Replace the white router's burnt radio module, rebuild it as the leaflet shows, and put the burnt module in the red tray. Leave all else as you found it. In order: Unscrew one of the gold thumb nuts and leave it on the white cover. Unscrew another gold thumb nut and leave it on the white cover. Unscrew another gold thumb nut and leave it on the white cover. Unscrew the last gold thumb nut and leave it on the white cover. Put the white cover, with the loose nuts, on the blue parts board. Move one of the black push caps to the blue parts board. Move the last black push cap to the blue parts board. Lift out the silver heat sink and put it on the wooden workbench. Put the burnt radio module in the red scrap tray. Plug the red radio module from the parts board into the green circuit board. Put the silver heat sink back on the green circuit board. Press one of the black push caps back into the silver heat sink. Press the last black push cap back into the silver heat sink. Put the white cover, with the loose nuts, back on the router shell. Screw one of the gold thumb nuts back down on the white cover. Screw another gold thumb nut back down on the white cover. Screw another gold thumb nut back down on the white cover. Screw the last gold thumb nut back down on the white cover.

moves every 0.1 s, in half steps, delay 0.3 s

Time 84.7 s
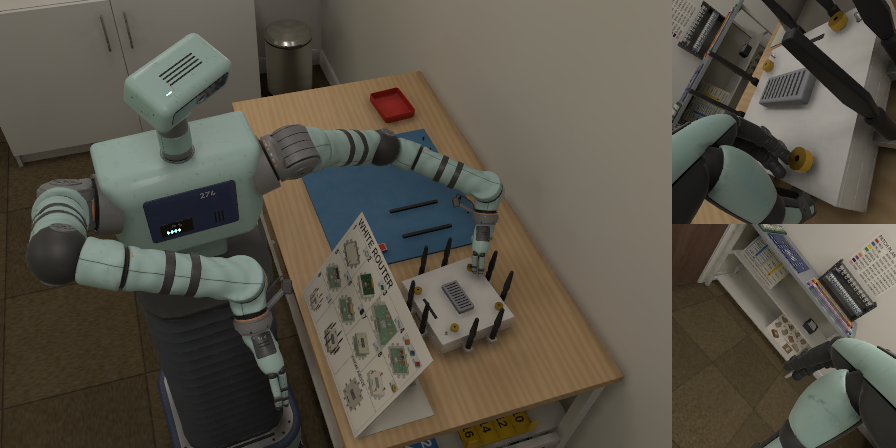C548 R479764393500600500538500407080t513490603i518589604m503590605e399695407 L602835518510600498514500599030t513482604i518438605m503440605e536773560

L470496483i500499500
L465496498
L468496502t502496500
L474494505t503494500
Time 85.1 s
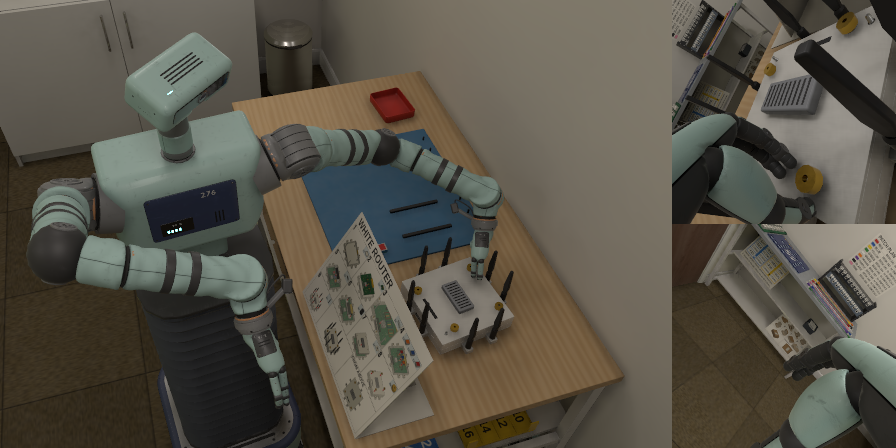C548 R479764393500600500538500407080t513490603i518589604m503590605e399695407 L598835512510599499514499599033t511485605i518440605m503440605e534773562

L485496517t502493500
L497498529
L508498529t500499500
L514496522t500501500
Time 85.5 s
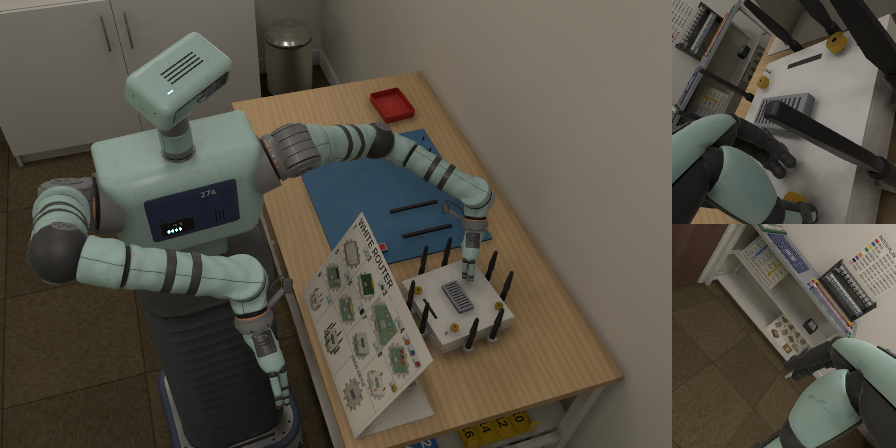C548 R479764393500600500538500407080t513490603i518589604m503590605e399695407 L593835513511599499514500599030t513483605i518440605m503440605e531772566

L524496510
L533496502
L535496504t500501500m500504499
L530496509
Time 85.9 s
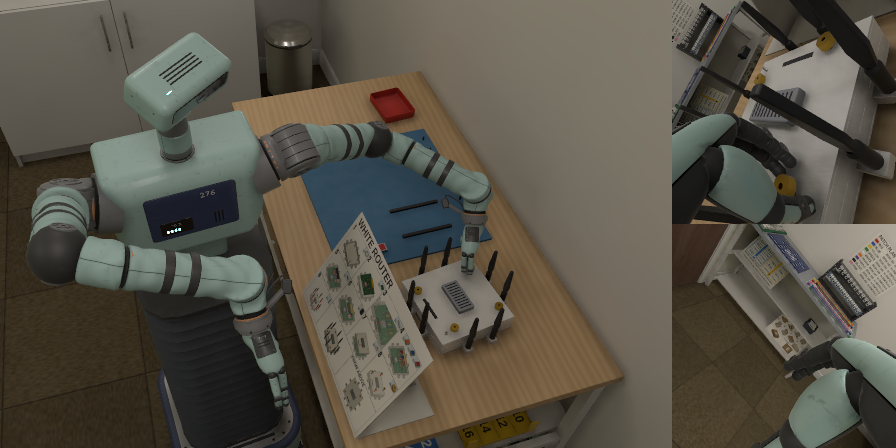C548 R479764393500600500538500407080t513490603i518589604m503590605e399695407 L595835517510599498514500599030t513481605i518440605m504437606e532772565

L509498496i499505499m500500499
L488498478i499505499
L478494468i500501500m500499500
L476494468
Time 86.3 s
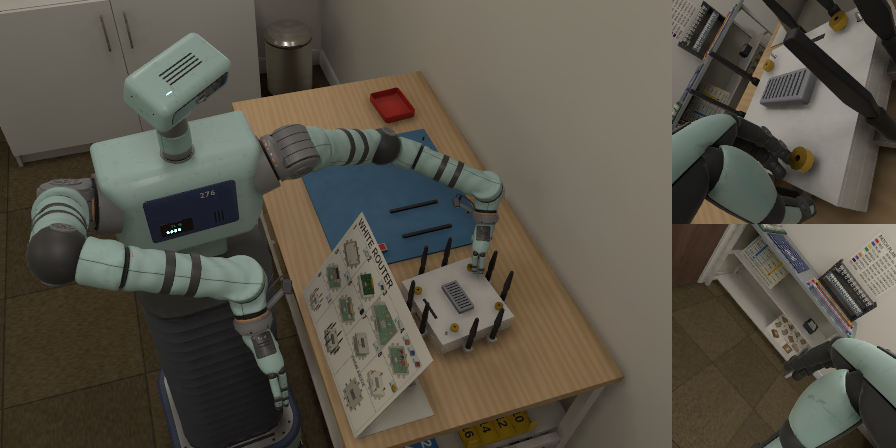C548 R479764393500600500538500407080t513490603i518589604m503590605e399695407 L602835518510600498514500599030t513482605i518438606m504440605e536773560

L472496483
L467496498
L468496502
L474496505t503493499
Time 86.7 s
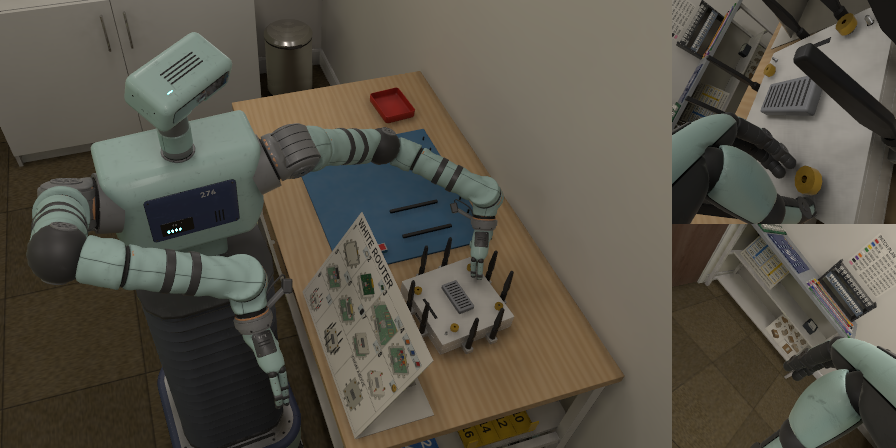C548 R479764393500600500538500407080t513490603i518589604m503590605e399695407 L597835512510599499514500599033t511485605i518440605m504439605e534773562

L485496517t503493499
L498496531t501496499
L508496529t500500501
L514498520t499501500
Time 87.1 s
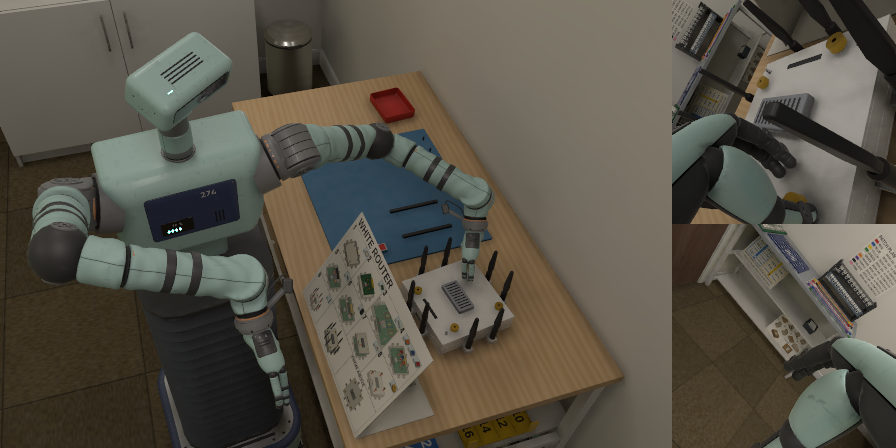C548 R479764393500600500538500407080t513490603i518589604m503590605e399695407 L593835513510599499514500599030t513482604i518440605m504439605e531773566

L524498508
L533496502
L534496506m500504500
L530496509m500502500
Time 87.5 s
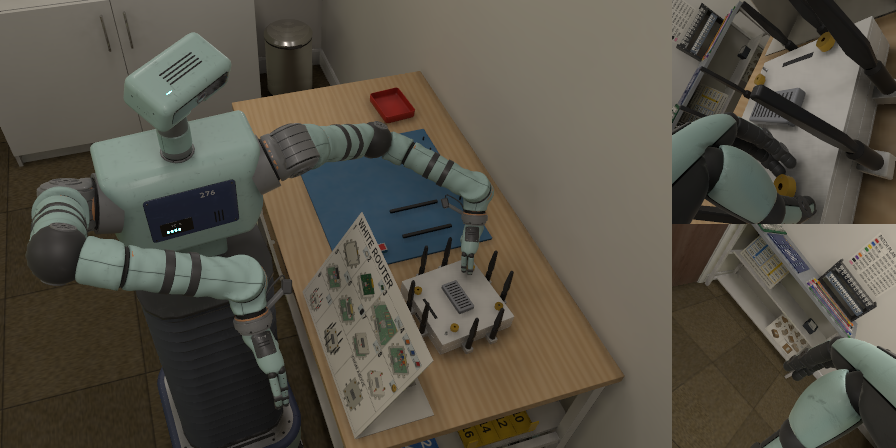C548 R479764393500600500538500407080t513490603i518589604m503590605e399695407 L595835517510599498514500599030t513481604i518440605m504437606e532773565

L511496496i499505499
L490496478i500505499
L478496468i500501500
L474496468
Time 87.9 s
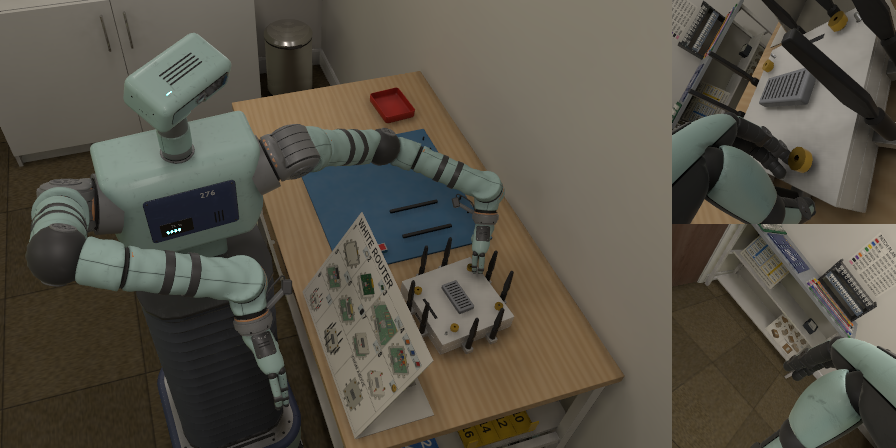C548 R479764393500600500538500407080t513490603i518589604m503590605e399695407 L602835518510600498514500599030t513481604i518438606m504440605e536773559

L470496483i500499500
L467496496
L468496502t503496500
L474494505t504493500
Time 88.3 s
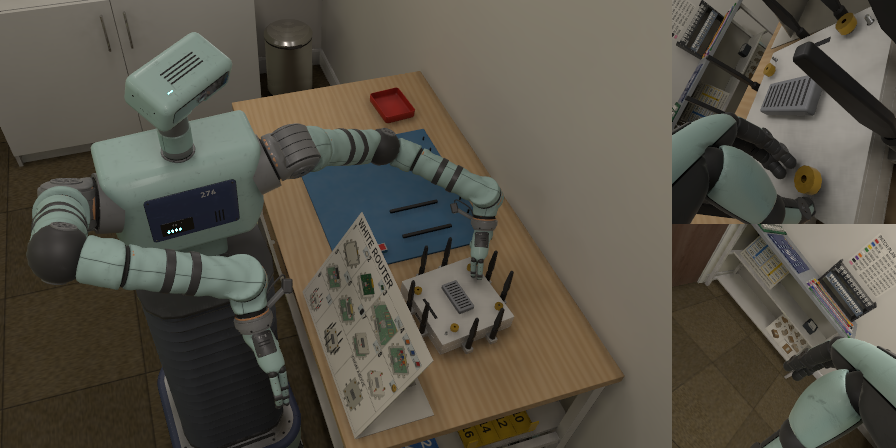C548 R479764393500600500538500407080t513490603i518589604m503590605e399695407 L598835512510599499514500599031t511484604i518440605m504440605e534773562

L487494517t504493500
L498496531t502496500
L508498529t500499500
L514498522t499501500
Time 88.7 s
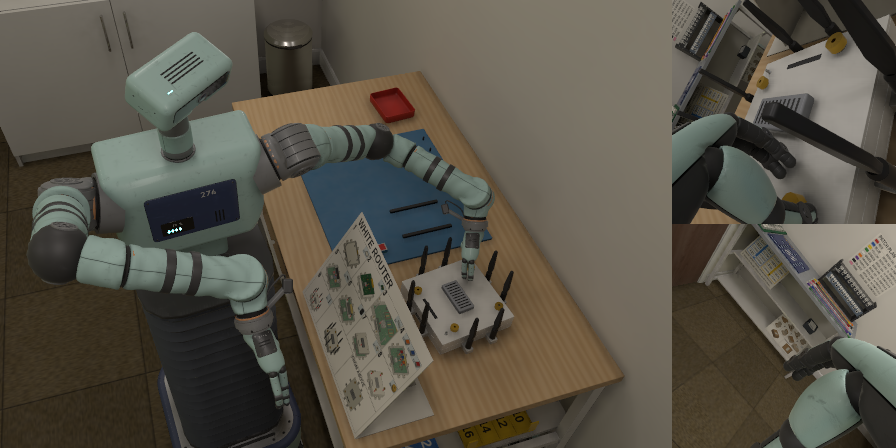C548 R479764393500600500538500407080t513490603i518589604m503590605e399695407 L593835513510599499514500599030t513482604i518440605m504440605e531773566

L524496508
L533496500
L536498506
L530498509
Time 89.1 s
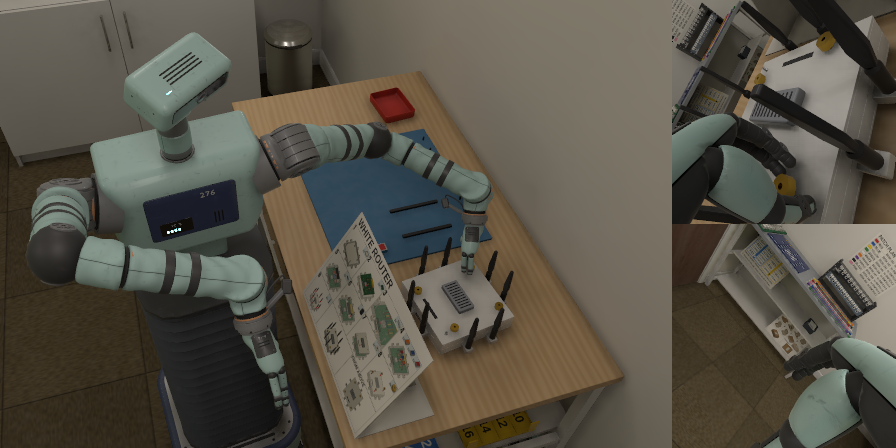C548 R479764393500600500538500407080t513490603i518589604m503590605e399695407 L595835517510599498514500599030t513481605i518440605m504437606e532773565

L509496496i499505500
L488496478i500504500
L478496468i500501500
L476494468e495496507
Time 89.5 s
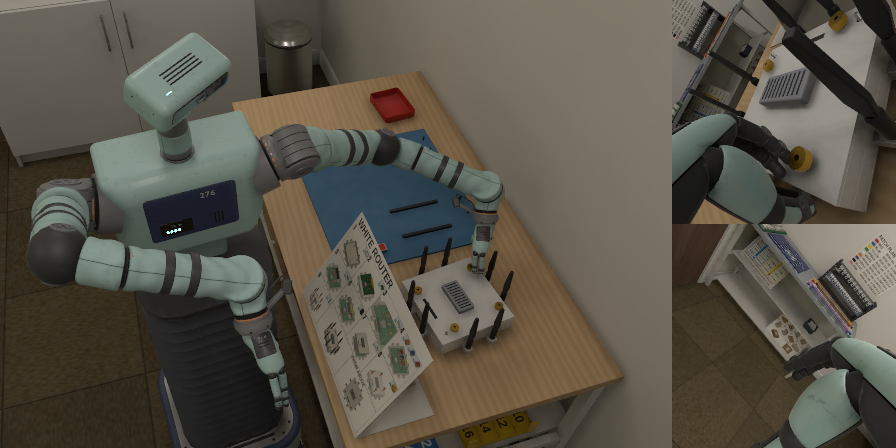C548 R479764393500600500538500407080t513490603i518589604m503590605e399695407 L602835518510600498514500599030t513481605i518438605m504440605e536773559

L470494483
L467496496
L468498502
L476496504500502500500t503493499
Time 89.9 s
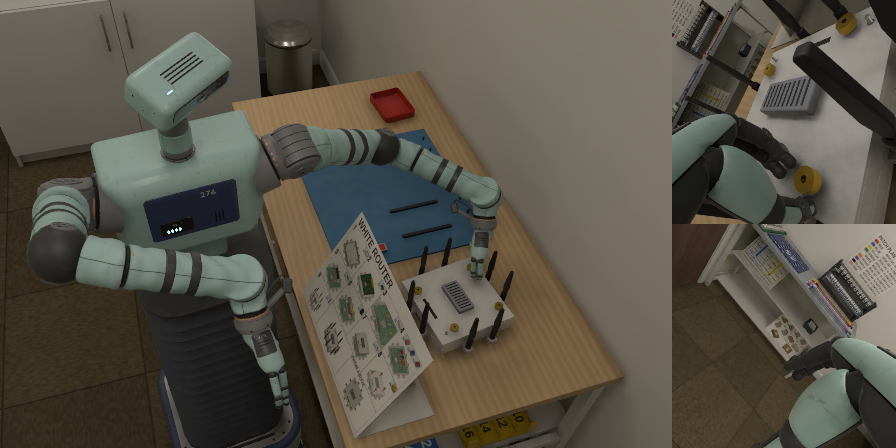C548 R479764393500600500538500407080t513490603i518589604m503590605e399695407 L598835512510599499514499599032t511484605i518440605m504440605e534772562

L500496512500514500500t503493499
L520496521498528500500
L519496517498536500500t500499500
L507496507500538500500t499501500
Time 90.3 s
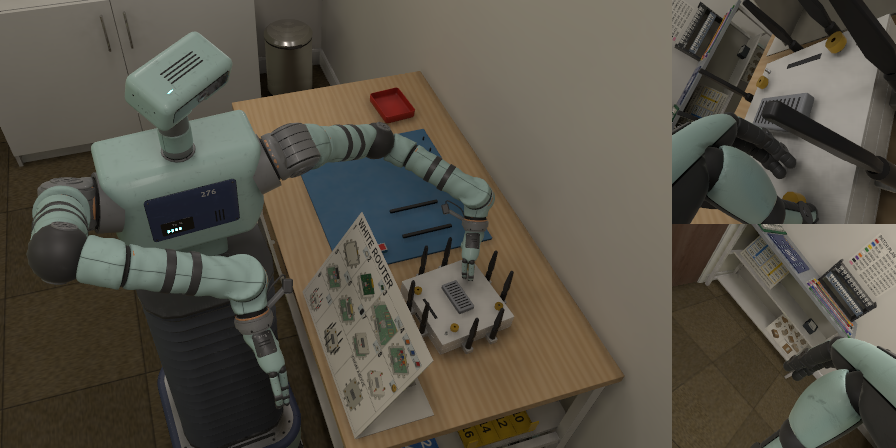C548 R479764393500600500538500407080t513490603i518589604m503590605e399695407 L593835512511599499516499599030t513483604i518440605m504440605e533772564

L498496502502536500500
L496496503502536500500
L496494503500536500500
L498494502500534500500
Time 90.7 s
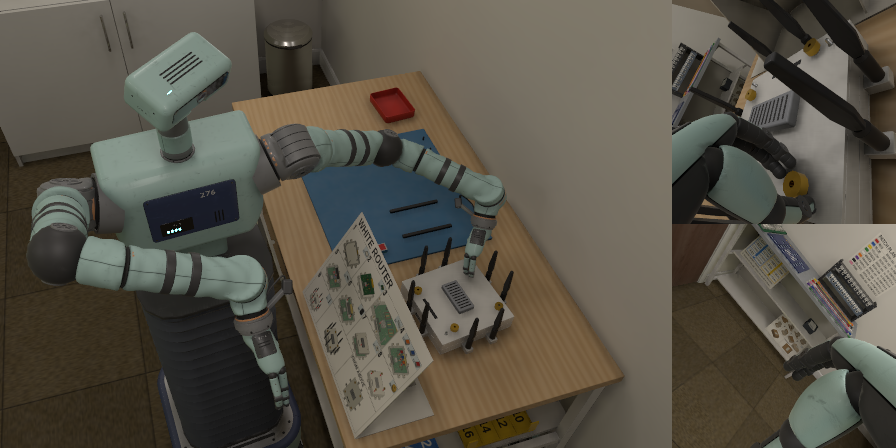C548 R479764393500600500538500407080t513490603i518589604m503590605e399695407 L597835515509599495542501591028t513481604i518440605m504440605e539772557

L498496500502520500500
L498496500502506500500
hold
hold
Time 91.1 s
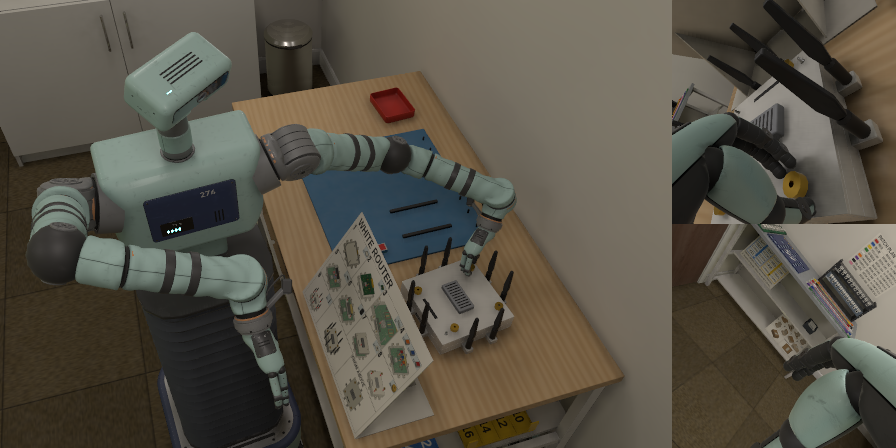C548 R479764393500600500538500407080t513490603i518589604m503590605e399695407 L597835515508599493563500578029t513482604i518440605m504440605e543772550

Lt500499500i500502500m500503500
Lt500496500i500505500m500505500
Lm500505500
Li500505500m500505500
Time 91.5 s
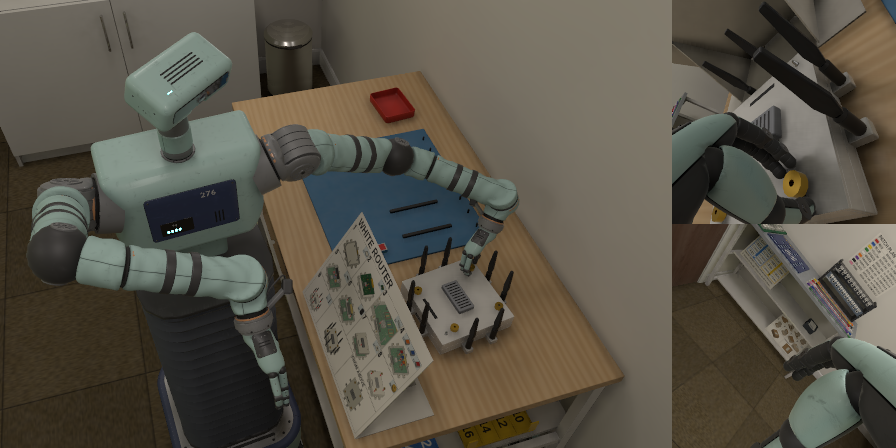C548 R479764393500600500538500407080t513490603i518589604m503590605e399695407 L597835515508599494564500577029t513482604i518440605m504440605e543772550

Lt500497500i500505500m500505500
Lt500497500i500505500m500505500
Li500500499m500505500
Lt500497500i500499499m500500499
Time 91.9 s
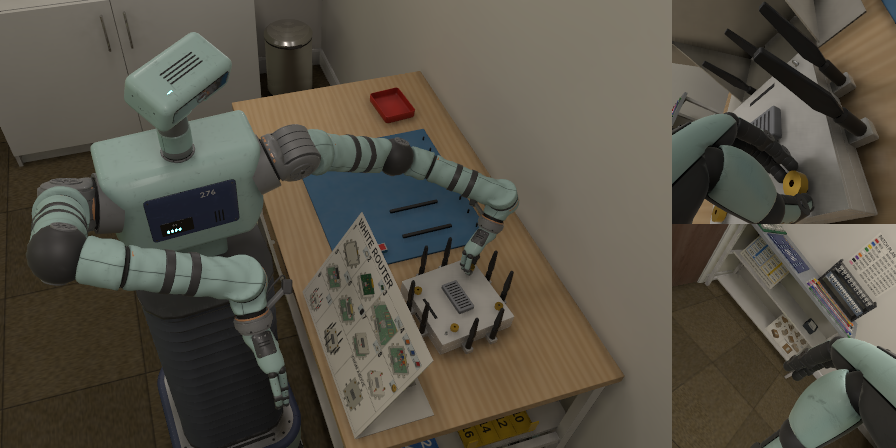C548 R479764393500600500538500407080t513490603i518589604m503590605e399695407 L597835515508600494564500577020t513478604i518445605m504446605e543772550

Lt500499500i500503499m500502499
Lt500495499i500507499m500503498
Lt500496499m500504499
L496494501t500494499i499507499m500504499
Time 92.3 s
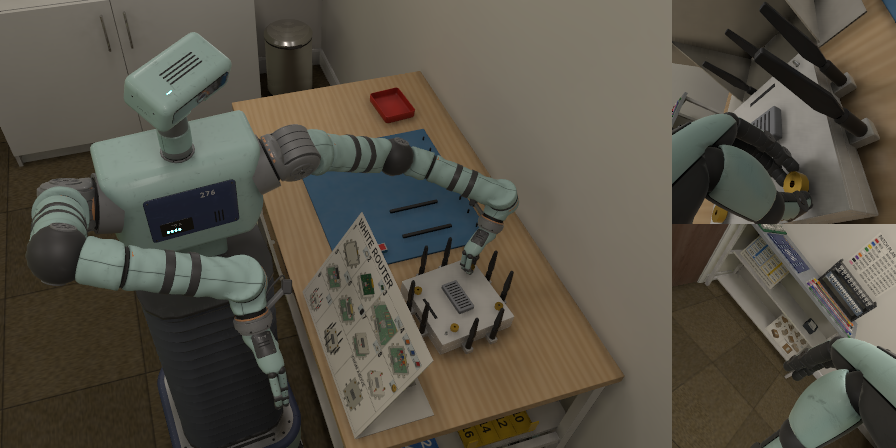C548 R479764393500600500538500407080t513490603i518589604m503590605e399695407 L597835515508600494564500577016t513476604i518446605m503448606e543772550

L496492501500498500500t500493498i499507498
L498492502500486500500t501492498m500504498
L498494502498470498500t501491497i500507498
L498494500498464498500t501490497i499509497m501505498
L496492501500464500500t501489497i499510497
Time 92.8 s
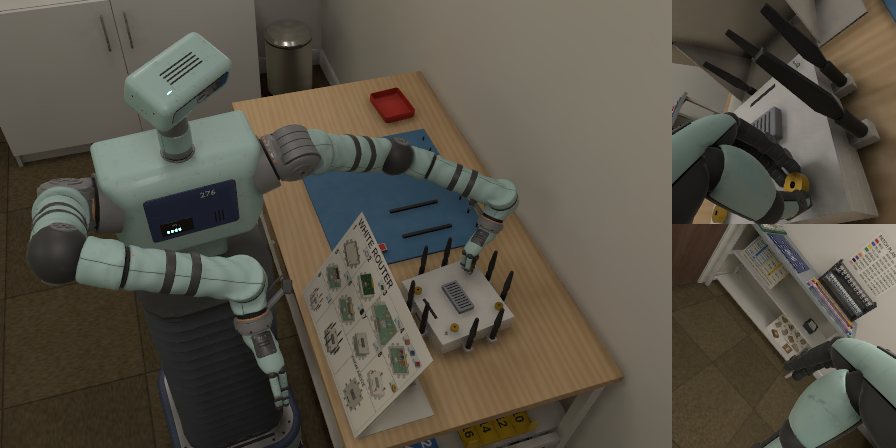C548 R479764393500600500538500407080t513490603i518589604m503590605e399695407 L597834515508600494562500578014t513475604i518448606m503449606e542772552

L496494501500462500500
L498494500500462500500
L498494500500464500500
L496494501500464498500
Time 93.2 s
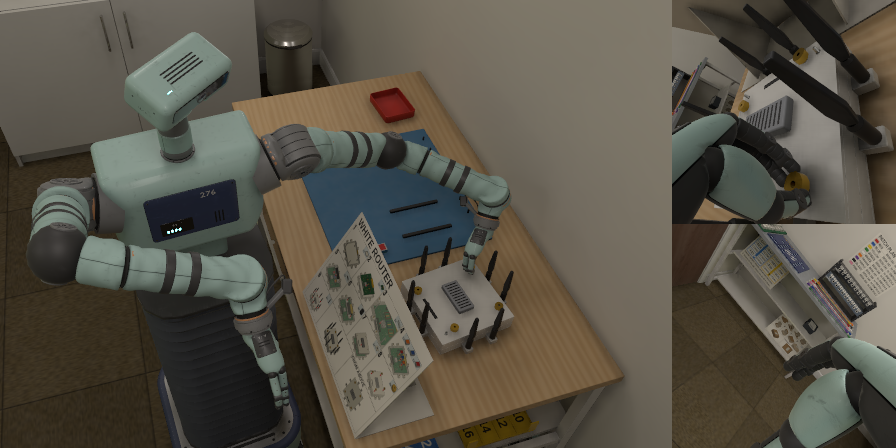C548 R479764393500600500538500407080t513490603i518589604m503590605e399695407 L597834515509599496540500592013t513475604i518448606m504449606e537772559

L496494503498462498500e483494528
L498494502498464500500
L498494502500464500500
L496494501500462500500
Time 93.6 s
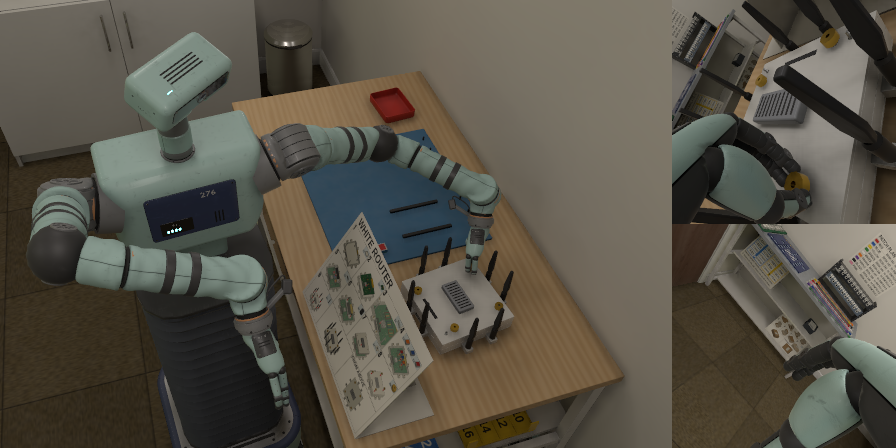C548 R479764393500600500538500407080t513490603i518589604m503590605e399695407 L597834515510599499513500599013t513475604i518449606m504449606e532772565

L496494503500462500500
L498494502500464500500
L498494502500464500500
L496494503500466498500
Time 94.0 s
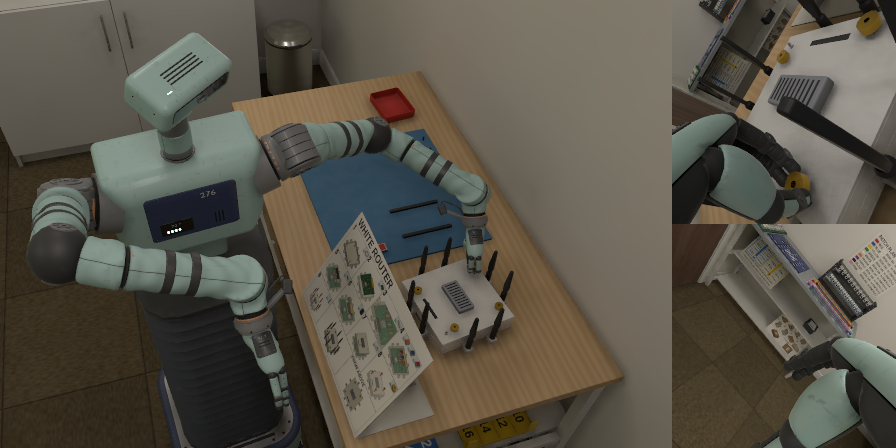C548 R479764393500600500538500407080t513490603i518589604m503590605e399695407 L597834515510599502485500599013t513475604i518448606m504449606e529769570

L496494503500478498500
hold
hold
hold
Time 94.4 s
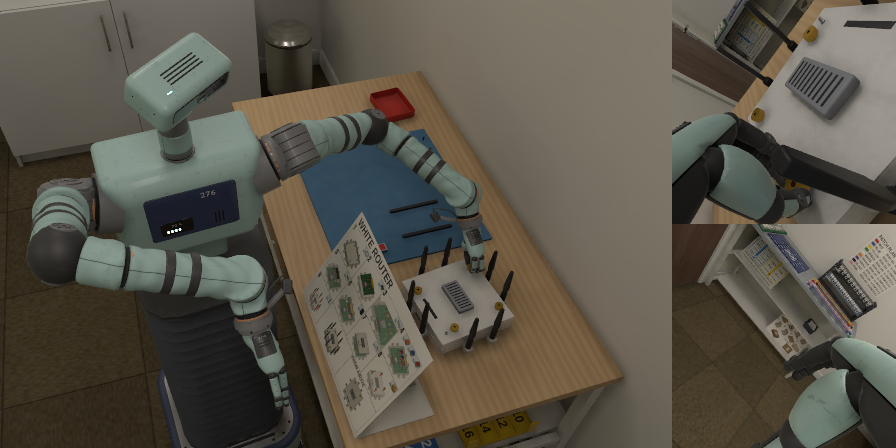C548 R479764393500600500538500407080t513490603i518589604m503590605e399695407 L597834514510599504460500592013t514474604i518448606m504449606e528766573

Lt500495499i500505499m500503499
Lt500499500i500501500m500501500
Lt500501500i500499500m500499500
Lt500502500i500499500m500498500
Lt500502499i500498499m500498499
Lt500503500i499498499m500498499
L498496500t500506500i499492499m500491499
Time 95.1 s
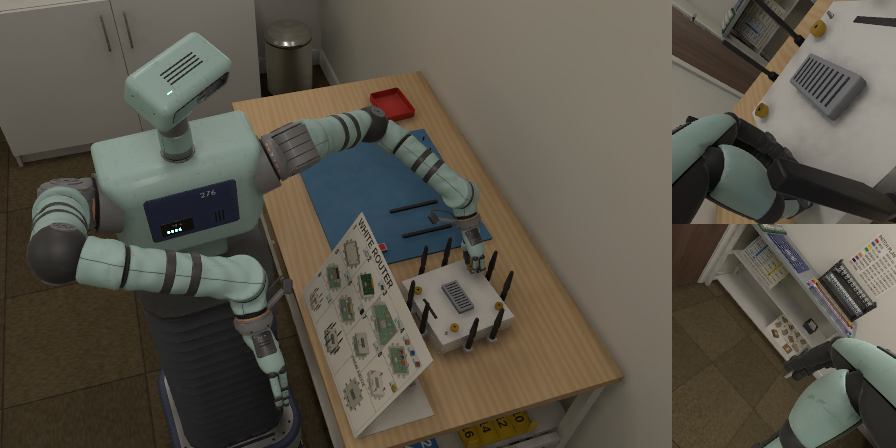C548 R479764393500600500538500407080t513490603i518589604m503590605e399695407 L597834515510599504459500591017t514476604i519446606m504447606e528766573

Lt499505500
Li500496500m500495500
hold
Li500501500m500501500
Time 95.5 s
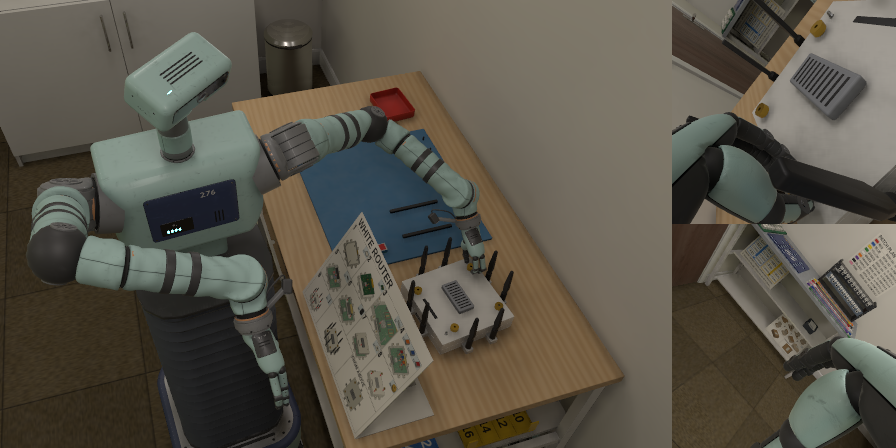C548 R479764393500600500538500407080t513490603i518589604m503590605e399695407 L597834515510599504459500591028t513480604i518439605m504440605e528766573

Li500501500
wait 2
L496496501500506500500
L496496501500514500500
L498498502500522500500
L498498502500530500500
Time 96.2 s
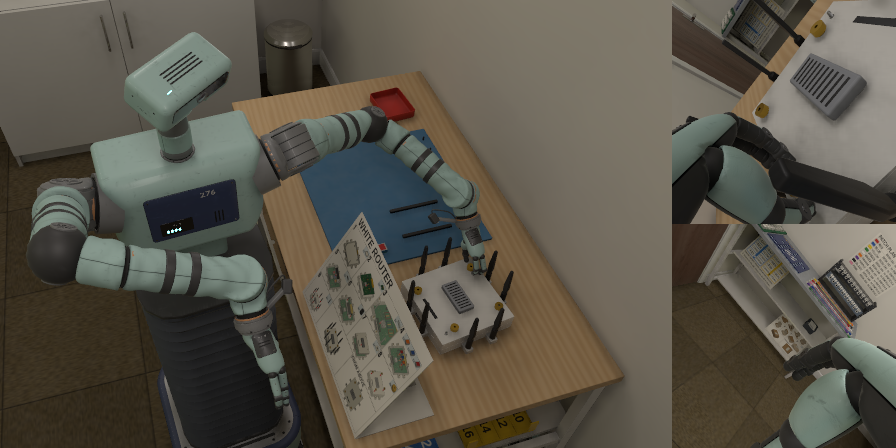C548 R479764393500600500538500407080t513490603i518589604m503590605e399695407 L597834515510599504461500592030t513482604i518439605m504439605e528766573

L498496500500534500500
L498496500500536500500
L498496500500536500500
L498496502500536500500
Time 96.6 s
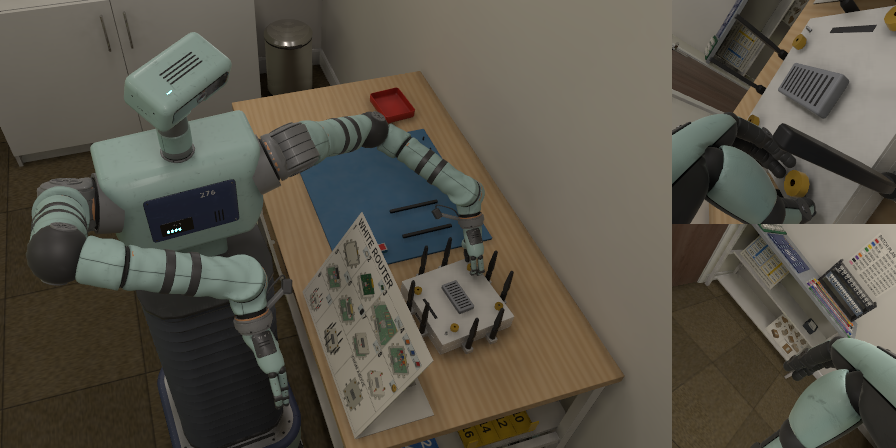C548 R479764393500600500538500407080t513490603i518589604m503590605e399695407 L597834515510599502481500598030t513482604i518439605m504439605e529769570

L496498503500536500500
L496498501500536500500
L498496500500536500500
L498496502500536500500
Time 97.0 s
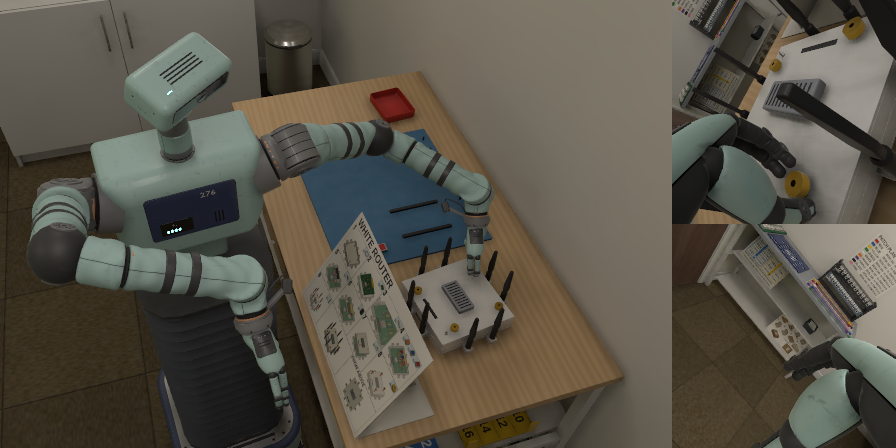C548 R479764393500600500538500407080t513490603i518589604m503590605e399695407 L597834515510599498512500599030t513482604i518439605m504439605e532771565

L498496502500536500500
L498496500502538500500
L498498500502536500500
L496498501500536500500
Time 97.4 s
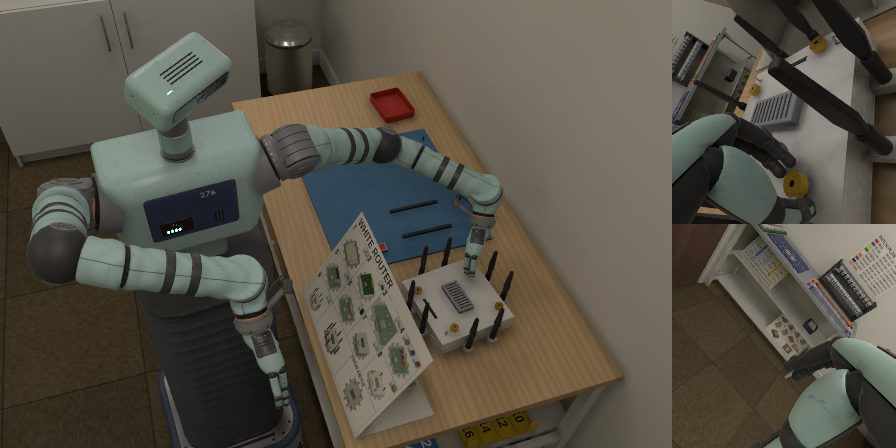C548 R479764393500600500538500407080t513490603i518589604m503590605e399695407 L597834515509599496536501593030t513482604i518439605m504439605e537772559

L498496502500536500500
L498496502502536500500
L496496501502536500500
L496496501500532500500
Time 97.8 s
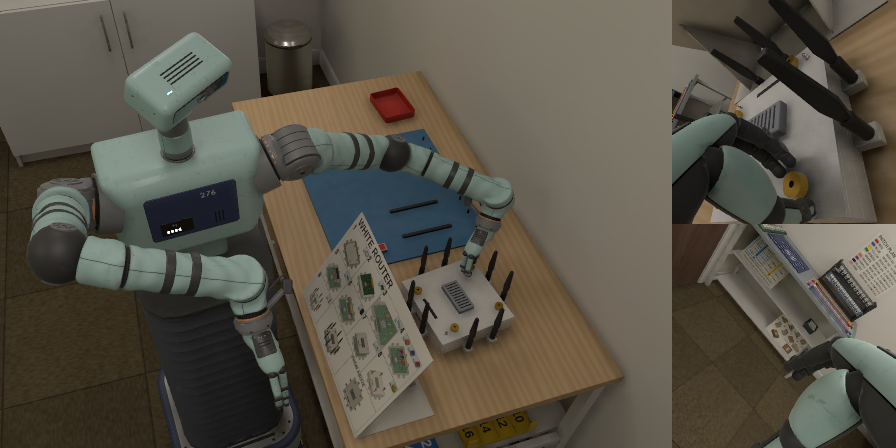C548 R479764393500600500538500407080t513490603i518589604m503590605e399695407 L597835515508599493561500579030t513482604i518439605m504439605e542772551

L498496500500524500500
L498496500500516500500
L496496501502508500500
hold
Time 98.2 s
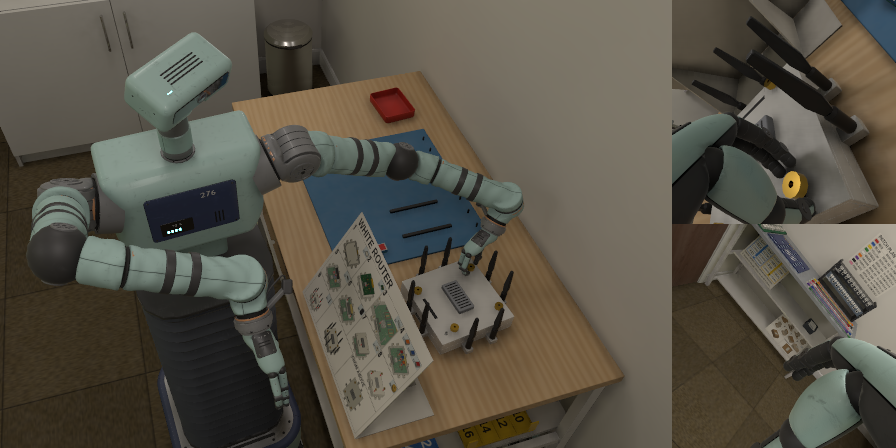C548 R479764393500600500538500407080t513490603i518589604m503590605e399695407 L597835515506599492578500563030t513482604i518439605m504439605e546771544

L496496503
hold
Lt500498501i500503500m500503500
Lt500496501i500505500m500505500
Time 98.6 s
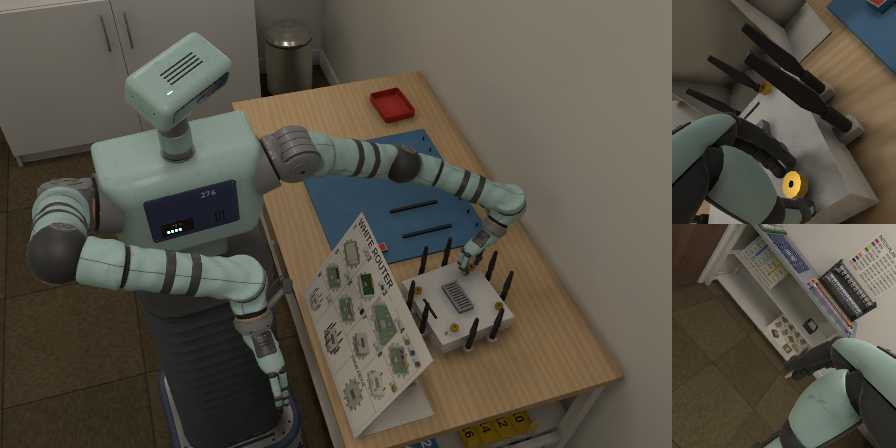C548 R479764393500600500538500407080t513490603i518589604m503590605e399695407 L597835515506600493580500560030t513482604i518439605m504439605e547771543

Li500505500m500505500
Lt500495500i500505500m500505500
Lt500494500i500505500m500505500
Li500505500m500505500
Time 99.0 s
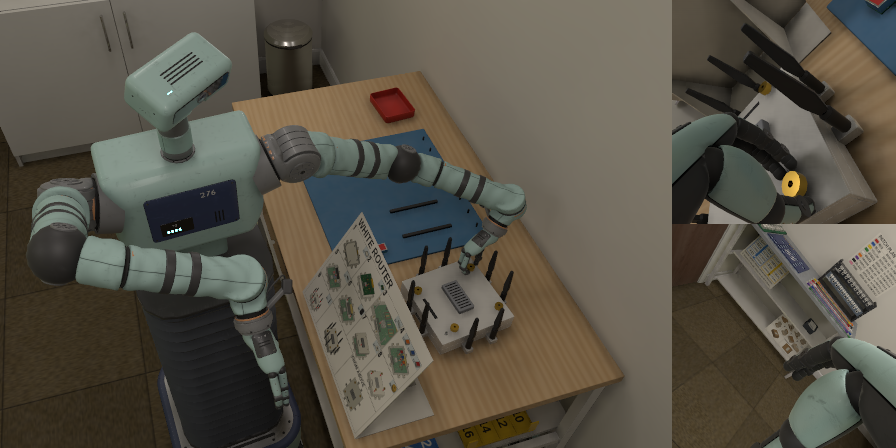C548 R479764393500600500538500407080t513490603i518589604m503590605e399695407 L597835515506600493580500560023t513479605i518443605m504443605e547771543

Lt500499500i500506500m500505500
Lt500496499i500502499m500501499
Lt501491497i500505498m500502499
Lt501485495i499508497m500503498
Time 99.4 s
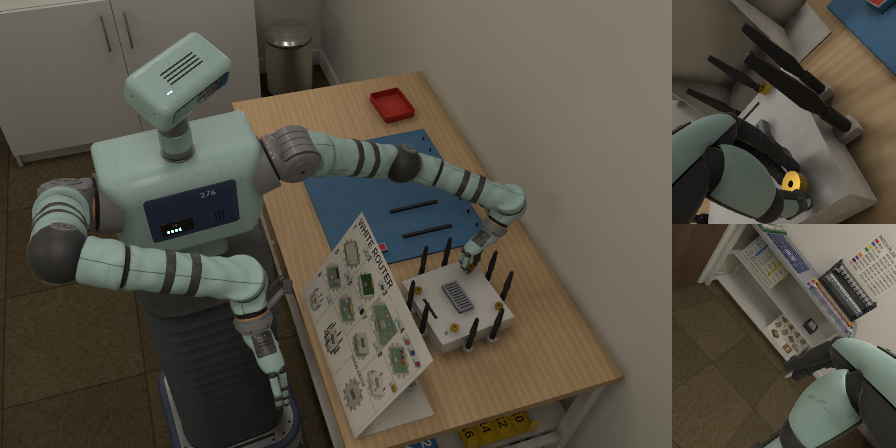C548 R479764393500600500538500407080t513490603i518589604m503590605e399695407 L597835515506600493580500560016t513476605i518448606m504448606e547771543

Lt501484495i499509497m500504498
L496492501m500505498
L496490501500498498500t502486496i500510497
L496490499500484498500
L496490499498470500500
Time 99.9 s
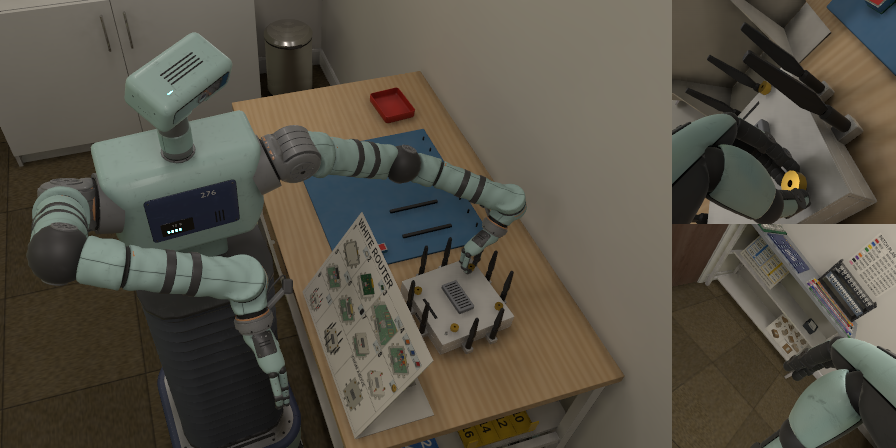C548 R479764393500600500538500407080t513490603i518589604m503590605e399695407 L597835515506600493580500560014t512474604i518448605m503448605e547771543

L496492501498466500500
L496492501500464500500
L496492501500464500500
L496492499500464500500
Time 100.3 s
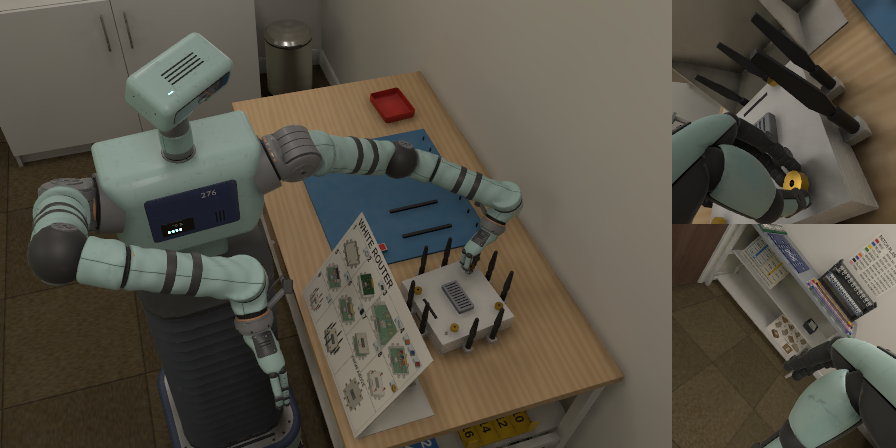C548 R479764393500600500538500407080t513490603i518589604m503590605e399695407 L597835515507600493568500574013t513474605i519448606m503449605e544772549

L496492499500462498500e480494536
L496492499498464498500
L496492501498464500500
L496494501500464500500
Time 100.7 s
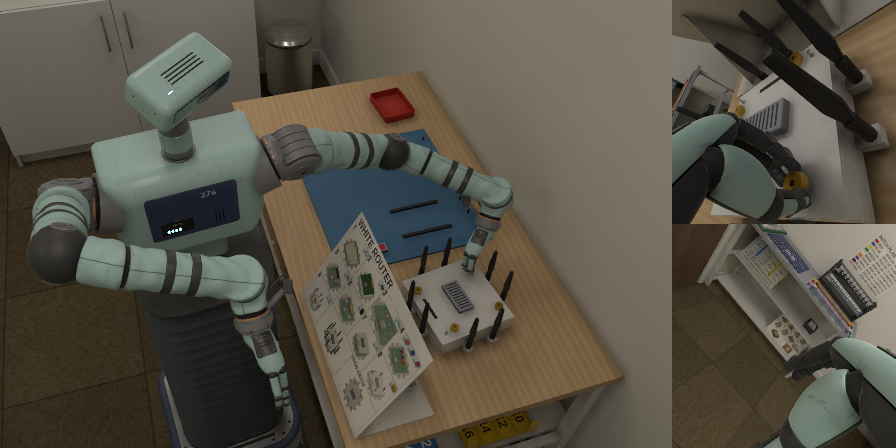C548 R479764393500600500538500407080t513490603i518589604m503590605e399695407 L597835515509600496544499590013t513474605i519448606m503449605e539771557

L496496501500464500500
L496498501500464500500
L498498500500464500500
L498496500498464498500
